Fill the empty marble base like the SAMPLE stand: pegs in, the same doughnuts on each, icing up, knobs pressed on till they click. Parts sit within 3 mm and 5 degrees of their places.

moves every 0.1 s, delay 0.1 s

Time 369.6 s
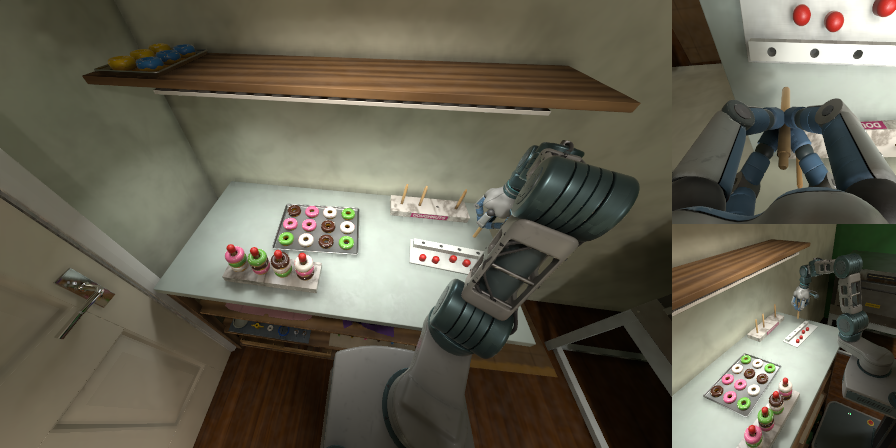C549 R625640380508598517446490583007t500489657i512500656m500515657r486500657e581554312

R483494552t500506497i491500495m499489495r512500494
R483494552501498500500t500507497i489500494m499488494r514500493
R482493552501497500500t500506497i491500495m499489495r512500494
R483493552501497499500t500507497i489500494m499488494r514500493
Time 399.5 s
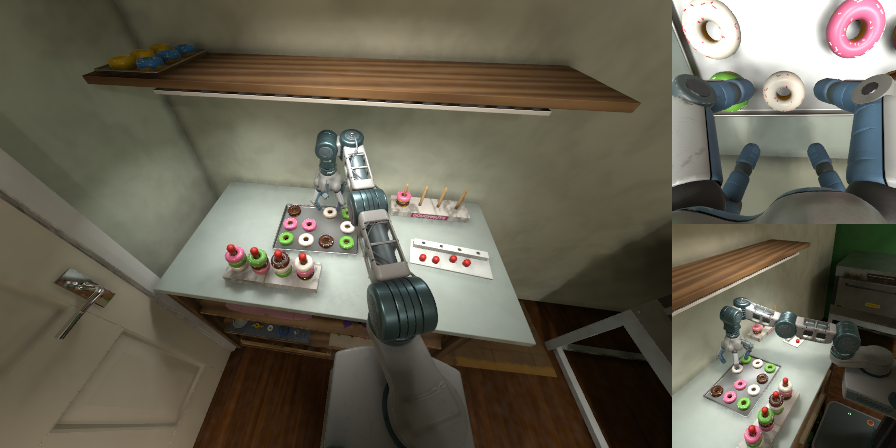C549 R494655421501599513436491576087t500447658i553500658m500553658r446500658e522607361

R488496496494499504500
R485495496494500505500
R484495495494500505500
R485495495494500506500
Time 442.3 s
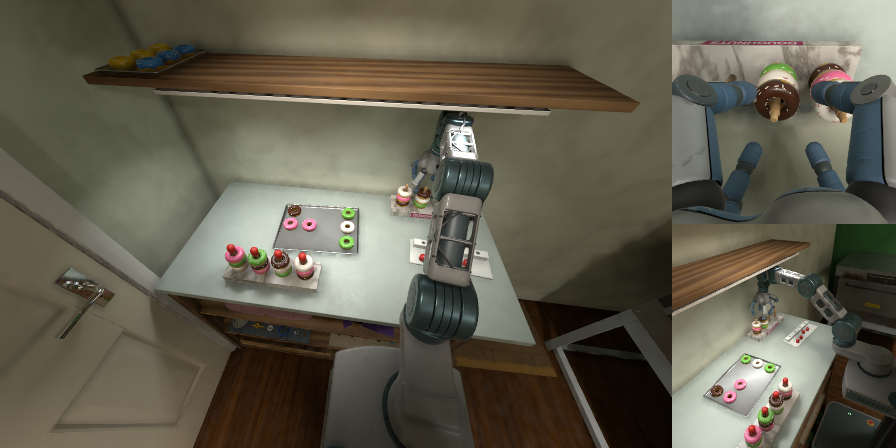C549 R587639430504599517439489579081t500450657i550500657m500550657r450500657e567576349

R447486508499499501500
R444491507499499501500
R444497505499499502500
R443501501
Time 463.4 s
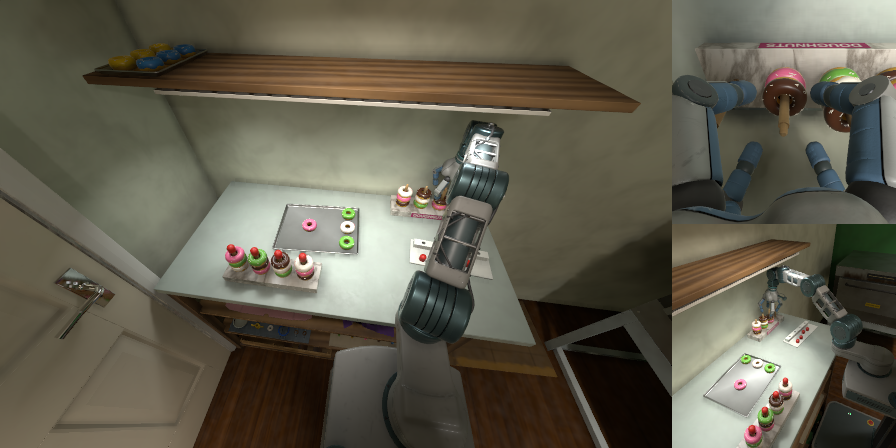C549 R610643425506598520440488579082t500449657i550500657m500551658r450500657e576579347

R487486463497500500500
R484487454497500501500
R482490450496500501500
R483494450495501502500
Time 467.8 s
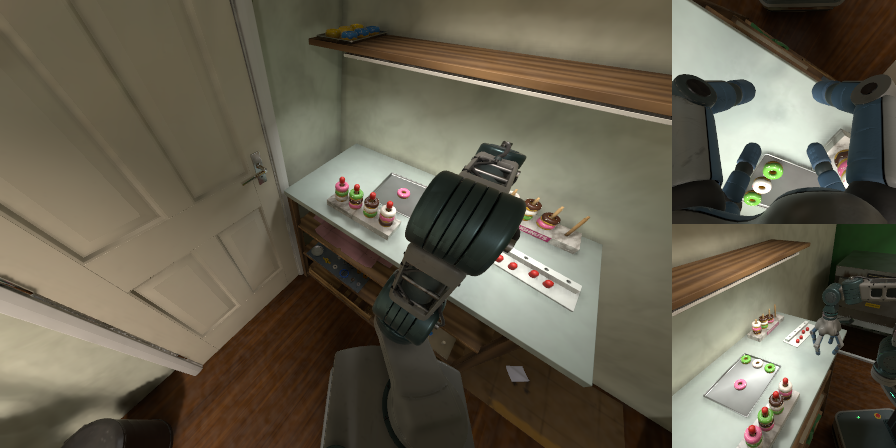C549 R581632350500600500441500581084t500449657i551500657m500552658r449500657e536550298

R500500499 B445504431
B446504432
B450503439
B457502449
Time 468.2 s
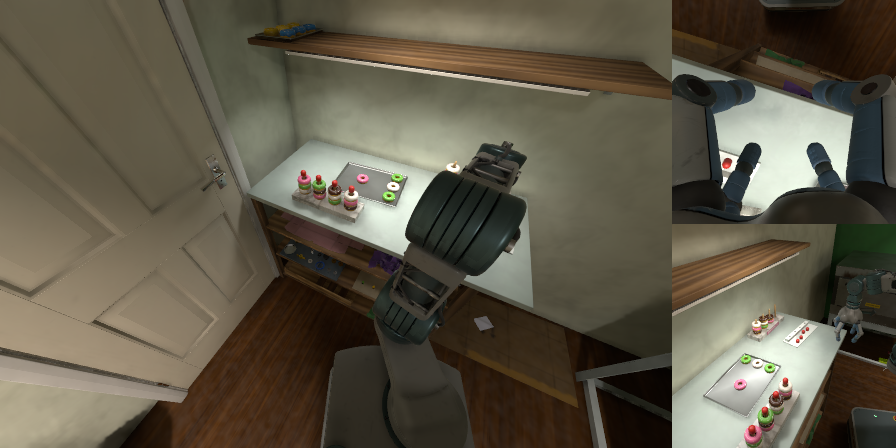C549 R582633350500600500441500581084t500449657i551500657m500552658r449500657e536550298

R499500501 B466502459
B477501471
R499500502 B489501488
hold
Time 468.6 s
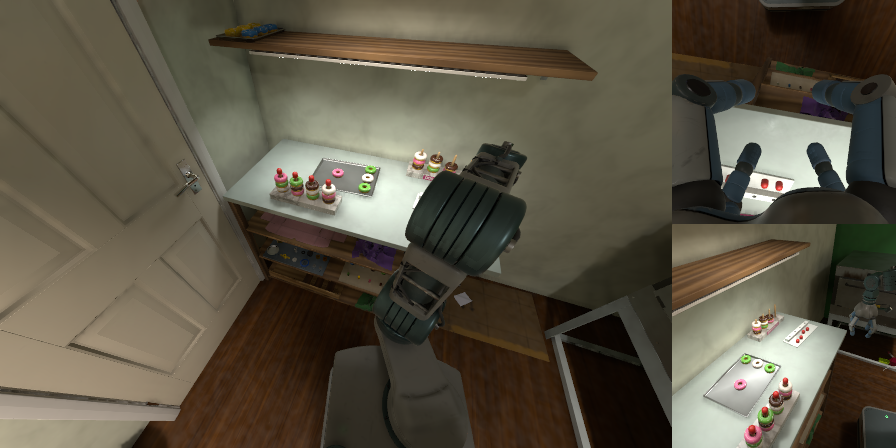C549 R582632350500600500441500581084t500449657i551500657m500552658r449500657e537550297

hold
hold
R500500499500499500500
hold
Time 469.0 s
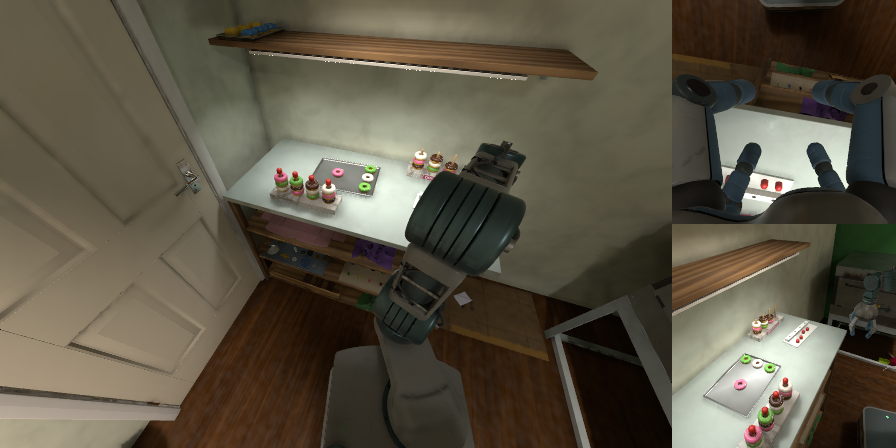C549 R581632350500600500441500581084t500449657i551500657m500552658r449500657e537550296

hold
hold
B501500499
B508500497
B519500492
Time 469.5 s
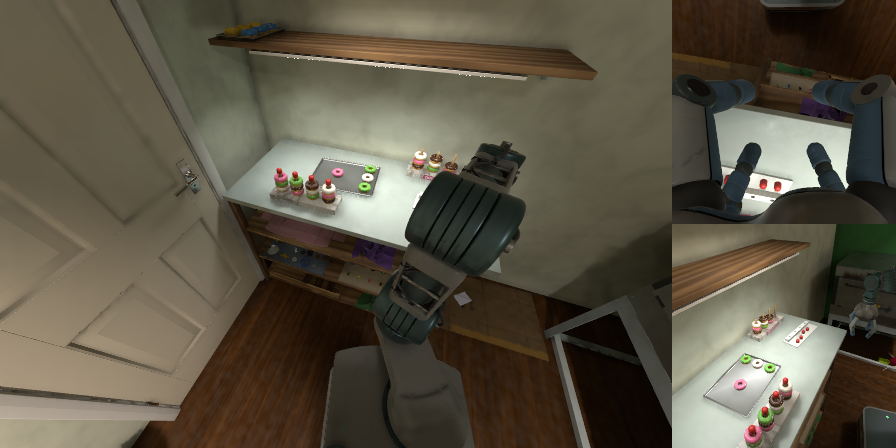C549 R581632350500600500440500580084t500449657i551500657m500552658r449500657e537550296

B530500485
B540499478
B549498474
B556498474
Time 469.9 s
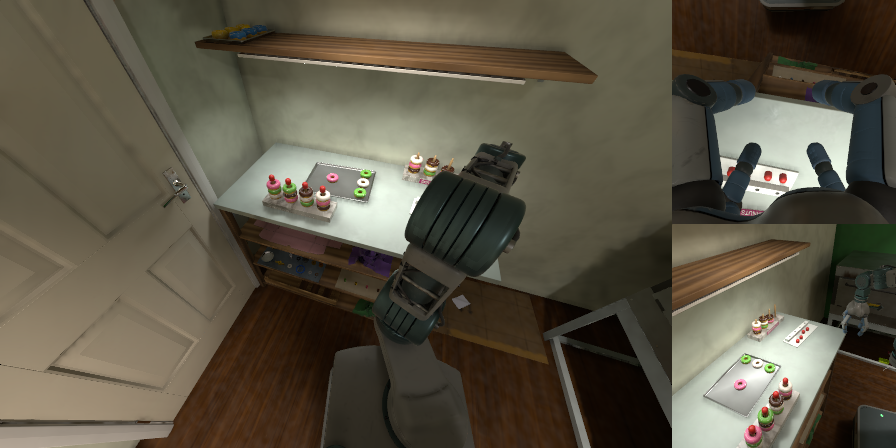C549 R581632350501600500440500580084t500449657i551500657m500552658r449500657e538550298

B560498474
B563498473
B563498473
B561498474
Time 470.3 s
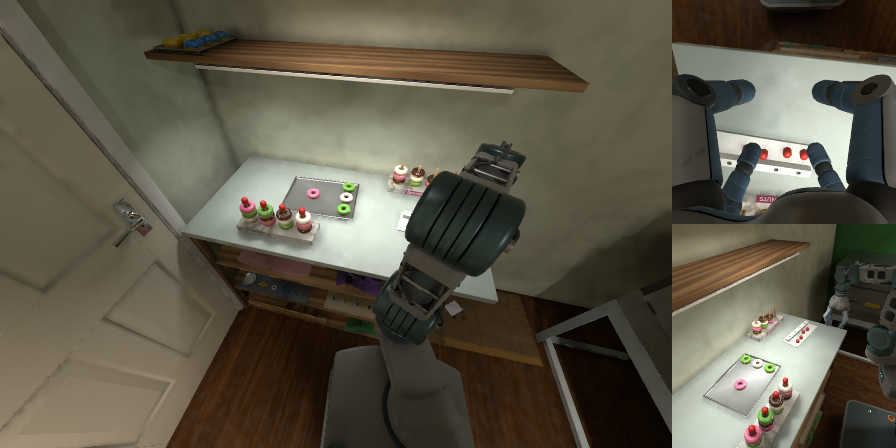C549 R581632350500600500440500580084t500449657i551500657m500552658r449500657e538550299

B556498476
B550498480
B541499484
B532499489
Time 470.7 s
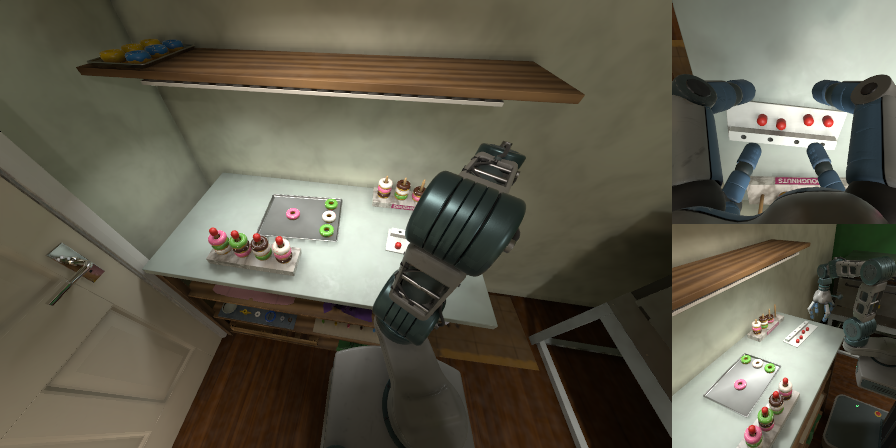C549 R581633350500600500440500580084t500449657i551500657m500552658r449500657e537550295

B521499492
B509499497
hold
hold
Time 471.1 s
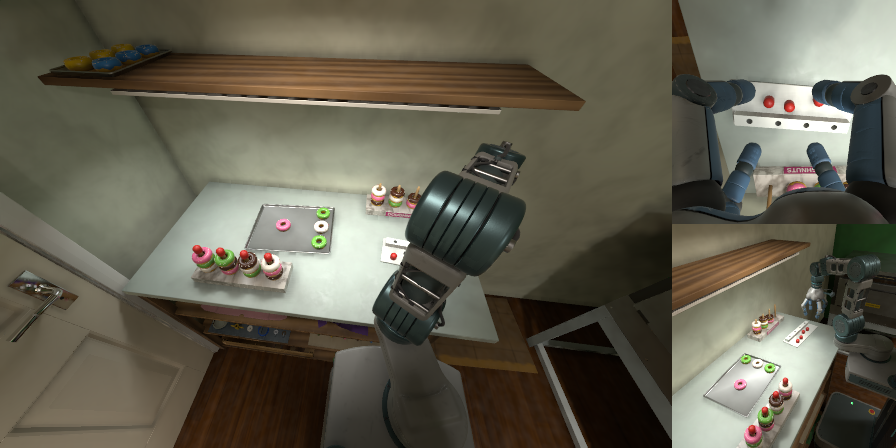C549 R581633350500600500440500580084t500449657i551500657m500552658r449500657e537550295

hold
hold
hold
R487504504 B500500500
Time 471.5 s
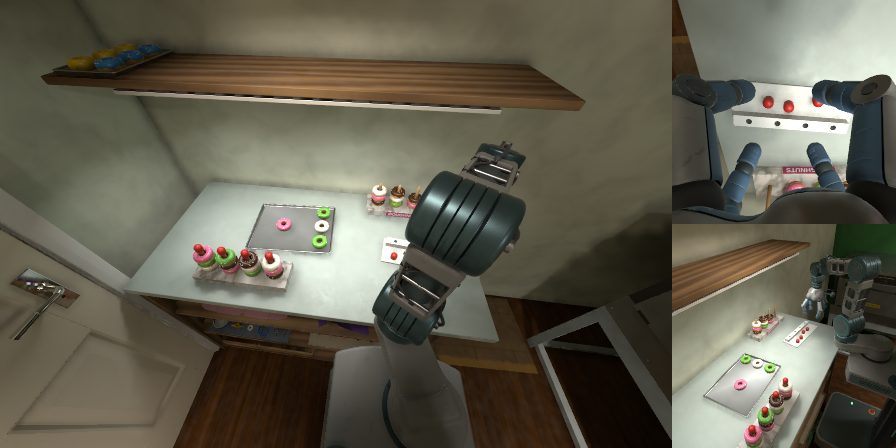C549 R581632350500600500440500580084t500449657i551500657m500552658r449500657e537550295

R474509510501499499500
R461512514
R454512516502499499500
R452512517502499499500
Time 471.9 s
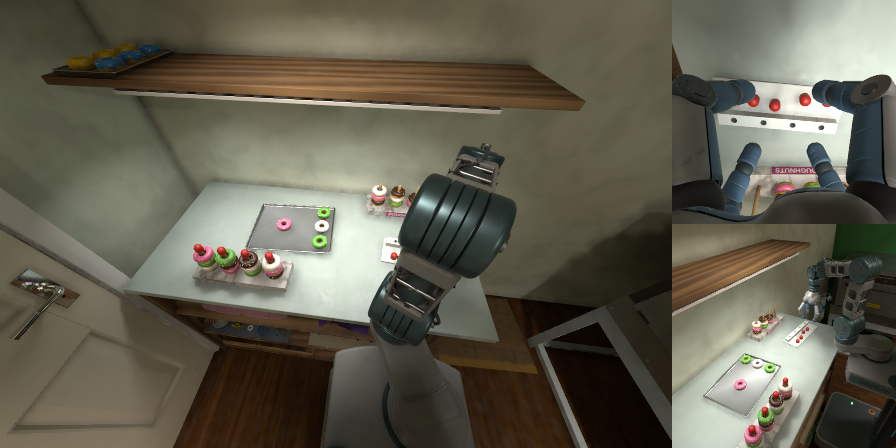C549 R572636353501600501439500580084t500449657i551500657m500552658r449500657e534550295

R451511516502499499500
R451510516502499499500
R451510516502499500500
R451510517503499500500
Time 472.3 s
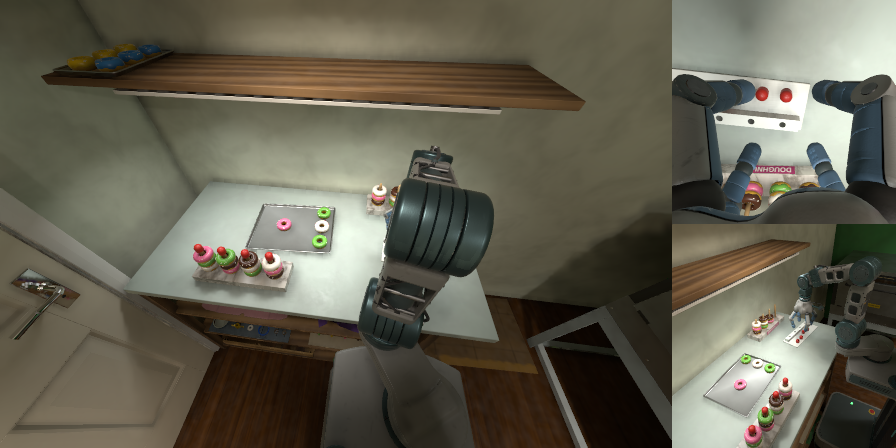C549 R553640360503600503439499579084t500449657i551500657m500552658r449500657e528549294

R451510517503499500500
R450510516502498500500
R450510516502498500500
R451510517503499501500
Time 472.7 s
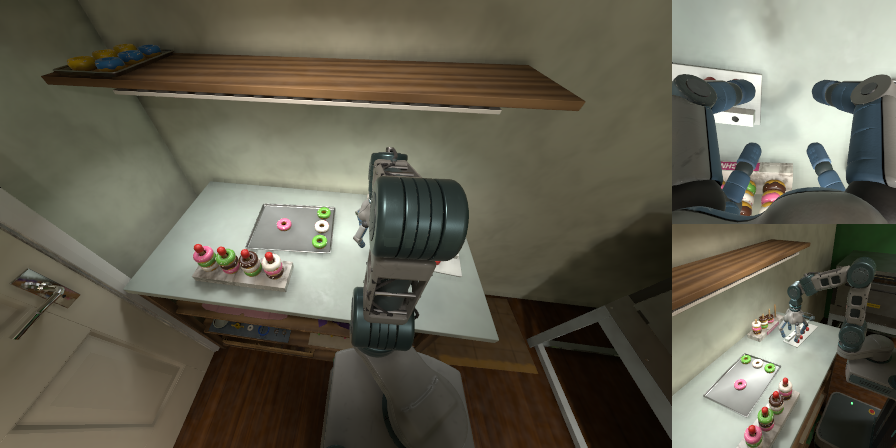C549 R529645368504600506437498578084t500449657i551500657m500552658r449500657e523550298

R451510517503499501500
R451510517503499501500
R450510517503499501500e477508516
R451510516503498501500
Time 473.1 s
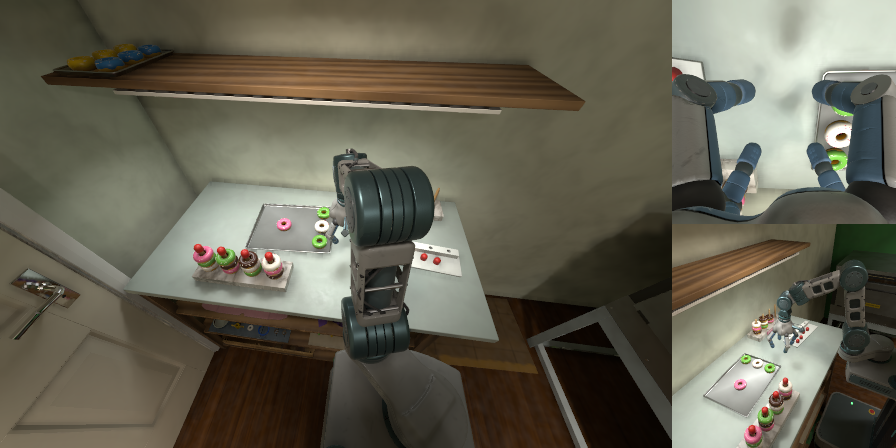C549 R508649375504599510436495577084t500449657i551500657m500552658r449500657e516552305

R453510515
R463509513502499501500
R474507510
R486503504
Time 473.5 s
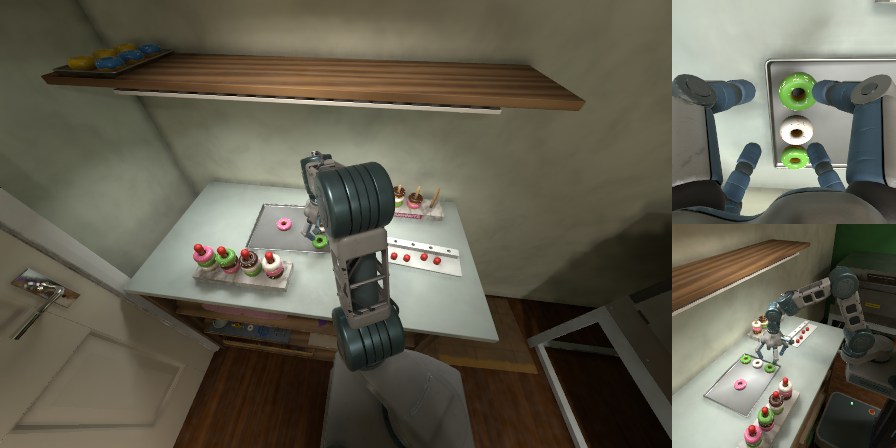C549 R488654381503599512435492576084t500449657i551500657m500552658r449500657e506556312

R496501501
hold
hold
hold
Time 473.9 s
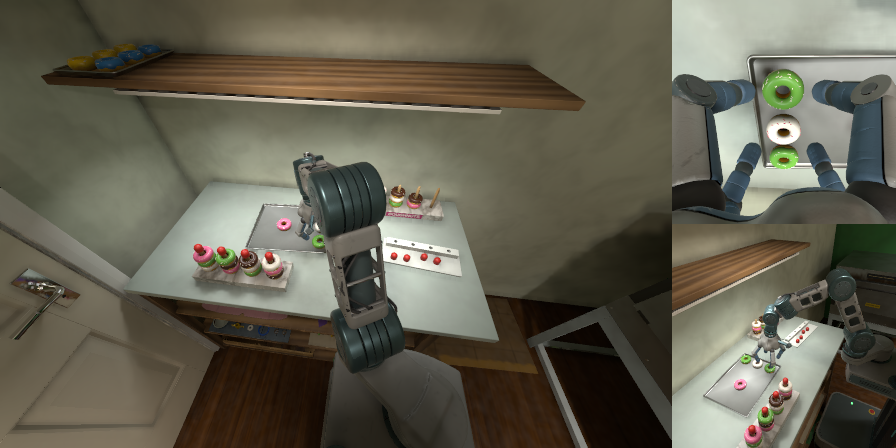C549 R485655383502599513435491575084t500449657i551500657m500552658r449500657e504557313

hold
hold
R501499500
hold
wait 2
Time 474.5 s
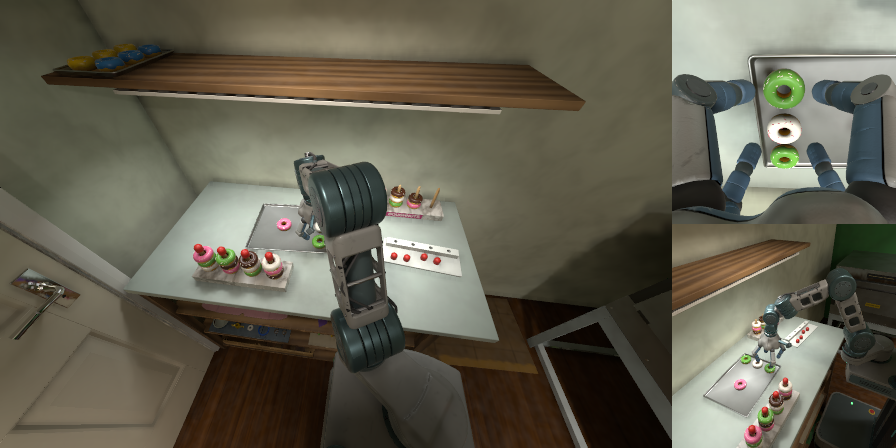C549 R485655383502599513435491575084t500449657i551500657m500552658r449500657e505557313

R500512499t500505500i495500500m500495500r505500500
R500523498
R500531499t500505500i495500500m500495500r505500500
R500532499501500500500t500505500i495500500m500495500r505500500
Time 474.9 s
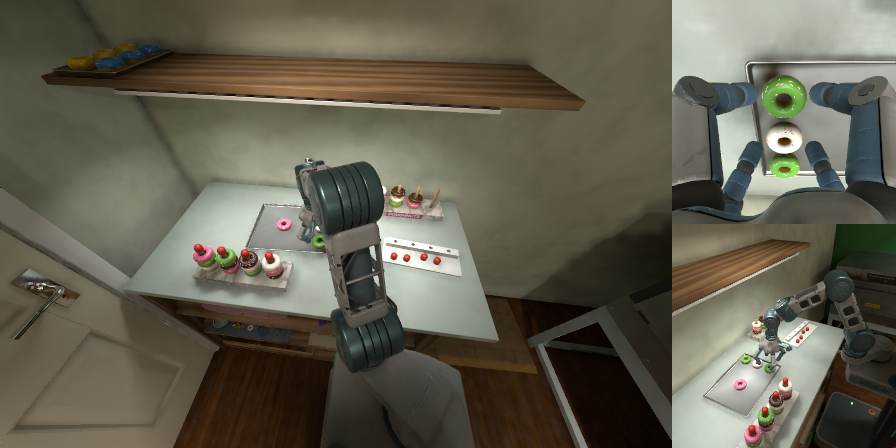C549 R485661382502599513435491575076t500453657i547500657m500548658r453500657e504558315

R500528499t500505500i495500500m500494500r505500500
R500520499t500505500i495500500m500494500r505500500
R500510499t500505500i495500500m500494500r505500500
Rt500505500i495500500m500494500r505500500
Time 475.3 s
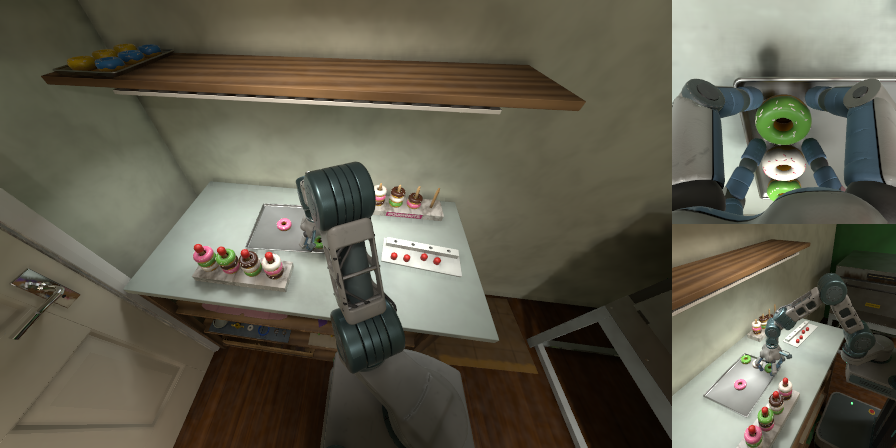C549 R485672382502599514435491575063t500459657i541500657m500541658r458500657e502561320

R501500500t500505500i495500500m500494500r505500500
Rt500505500i495500500m500494500r505500500
Rt500501500i499500500m500498500r501500500
Rt500503499i495500499m500494498r505500499
Rt500506498i490500497m500489496r510500497
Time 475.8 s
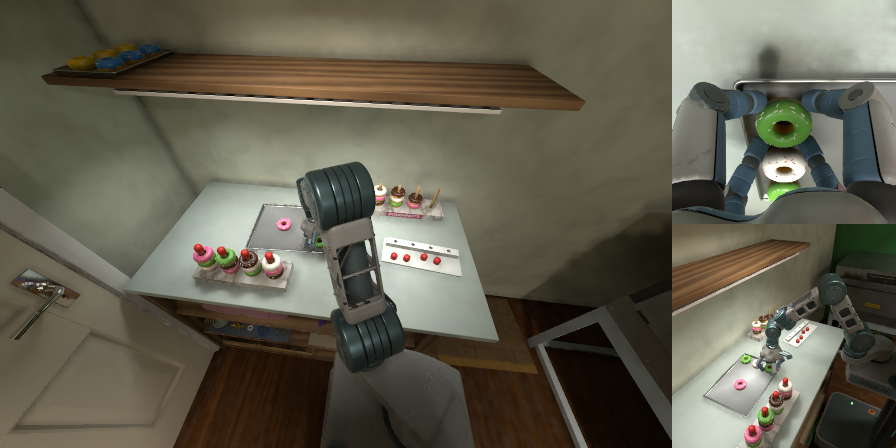C549 R485672382502599514435491575055t500463658i538500658m500537658r462500658e502561320

Rm500490496
R500498500m500491497
R500486500i492500497r508500497
R501474501
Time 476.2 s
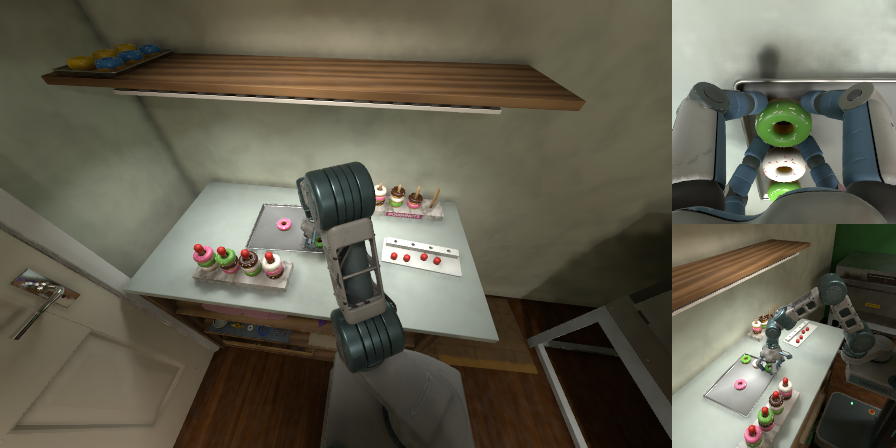C549 R485671382502599514435491575052t500464657i536500657m500535657r464500657e502561320

R508472505
R518477509
R532482512
R543485510499501500500
